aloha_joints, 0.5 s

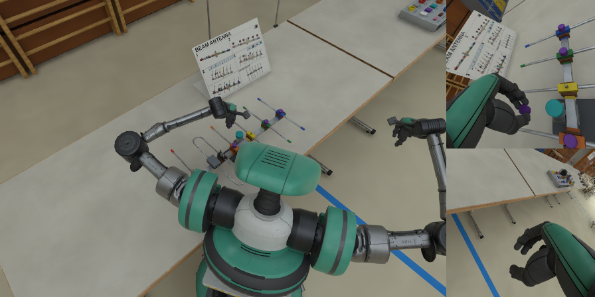R joints 121 77 -84 97 83 -75 20, 581 -406 237, 0 -1 -100, 100 -1 0, 27, tips 15 26 124, 24 68 125, 6 68 125, -10 40 66, -22 39 60. L joints 118 74 -87 127 71 -78 55, 512 240 180, 0 0 -100, -100 -2 0, 12, tips 15 -33 124, 24 -60 126, 6 -60 125, -10 -43 56, -22 -42 51. Torso joints 134. Base. Camera -291 -11 1157, 55 20 -81, 31 -95 -2
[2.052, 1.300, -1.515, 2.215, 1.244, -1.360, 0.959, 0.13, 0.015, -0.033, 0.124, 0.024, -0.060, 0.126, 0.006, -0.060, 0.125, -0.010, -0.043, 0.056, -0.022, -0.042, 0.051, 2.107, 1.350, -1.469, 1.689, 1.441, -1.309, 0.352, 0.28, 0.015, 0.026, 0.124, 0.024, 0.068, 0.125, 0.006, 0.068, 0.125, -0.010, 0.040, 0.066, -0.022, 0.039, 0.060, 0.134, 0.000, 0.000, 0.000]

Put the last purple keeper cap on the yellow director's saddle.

[2.046, 1.071, -1.519, 2.119, 1.293, -1.276, 0.866, 0.00, 0.017, -0.044, 0.121, 0.022, -0.053, 0.124, 0.006, -0.055, 0.123, -0.010, -0.044, 0.056, -0.021, -0.042, 0.051, 2.108, 1.349, -1.468, 1.690, 1.441, -1.311, 0.354, 0.28, 0.015, 0.026, 0.124, 0.024, 0.068, 0.125, 0.006, 0.068, 0.125, -0.010, 0.040, 0.066, -0.021, 0.039, 0.059, 0.134, 0.000, 0.000, 0.000]
